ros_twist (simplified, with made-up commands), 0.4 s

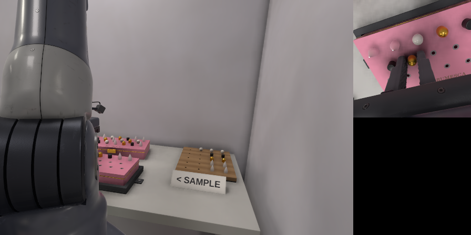R 283 303 921, 1 0 -100, 40 -92 0, 19. Base. Camera -51 -260 1174, 83 52 -19, 54 -84 6

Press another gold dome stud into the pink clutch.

twist: {linear: {x: 0.000, y: 0.000, z: 0.047}, angular: {x: 0.00, y: 0.00, z: 0.00}}
gripper: {position: 0.019}
cmd_vel: {linear: {x: 0.000, y: 0.000}, angular: {z: 0.000}}
